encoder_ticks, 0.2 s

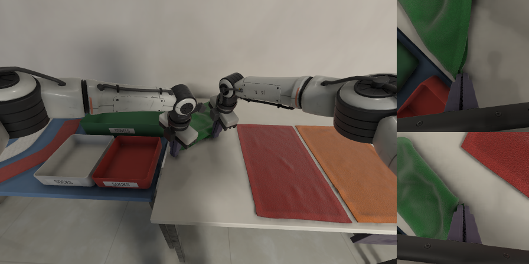R joints 95 7 -117 50 -73 59 -76, 662 -71 837, 24 11 -96, -87 -41 -27, 3. L joints 97 11 -112 75 89 -78 23, 558 92 835, 17 19 -97, -63 -73 -25, 2. Torso joints 316. Base. Head 0 41. Camera 153 0 1293, 75 0 -66, 0 -100 0
3133,2132,720,2613,1222,2723,1186,3,3154,2174,775,2897,3057,1163,2311,2,316,0,0,2048,2049,2518

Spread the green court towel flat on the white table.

3128,2127,721,2602,1224,2725,1180,1,3152,2173,774,2893,3057,1164,2309,2,315,0,0,2048,2049,2517
